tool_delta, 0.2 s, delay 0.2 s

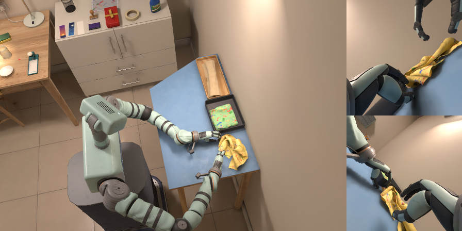R 114 1553 679, 26 80 55, 34 -60 72, 35, tips 13 16 104, 18 63 105, 4 63 105. L 106 1594 812, 70 71 8, -70 70 -15, 22, tips 13 -22 104, 18 -56 105, 3 -56 105. Base. Camera 1616, -7 85 52, 100 9 0

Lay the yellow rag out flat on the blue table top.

R500500500500500500501t500500500 L497489511500498498502t499502500i500500500m500500500 B500500500
